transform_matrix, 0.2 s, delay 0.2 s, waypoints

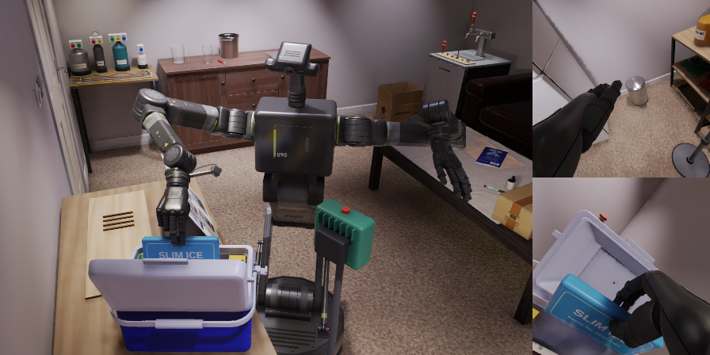R 612 -252 1108, 34 4 -94, 93 12 34, 18, tips 15 29 124, 24 62 125, 6 62 126, -10 43 56, -22 42 51. L 341 424 1161, 16 -26 -95, -83 -56 1, 29, tips 55 -104 74, 26 -143 97, 4 -153 102, -17 -145 98, -40 -123 85. Base. Camera 1507 93 1817, -86 -12 -49, -13 99 0
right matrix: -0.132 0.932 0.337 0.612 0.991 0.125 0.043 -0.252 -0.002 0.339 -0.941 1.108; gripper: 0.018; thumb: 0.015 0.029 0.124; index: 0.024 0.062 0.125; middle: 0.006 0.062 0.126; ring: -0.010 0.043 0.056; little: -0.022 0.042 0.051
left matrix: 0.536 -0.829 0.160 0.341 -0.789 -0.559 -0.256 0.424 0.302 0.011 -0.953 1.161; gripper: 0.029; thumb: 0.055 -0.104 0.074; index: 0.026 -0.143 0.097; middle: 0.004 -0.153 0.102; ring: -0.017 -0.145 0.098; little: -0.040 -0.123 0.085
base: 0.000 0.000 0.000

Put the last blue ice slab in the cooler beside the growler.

right matrix: -0.132 0.932 0.338 0.611 0.991 0.125 0.042 -0.252 -0.003 0.340 -0.940 1.100; gripper: 0.003; thumb: 0.017 0.050 0.117; index: 0.022 0.054 0.122; middle: 0.006 0.053 0.122; ring: -0.010 0.042 0.056; little: -0.021 0.041 0.051
left matrix: 0.535 -0.829 0.161 0.340 -0.789 -0.559 -0.256 0.424 0.302 0.010 -0.953 1.162; gripper: 0.030; thumb: 0.056 -0.104 0.074; index: 0.027 -0.143 0.097; middle: 0.004 -0.154 0.101; little: -0.039 -0.122 0.086
base: 0.000 0.000 0.001
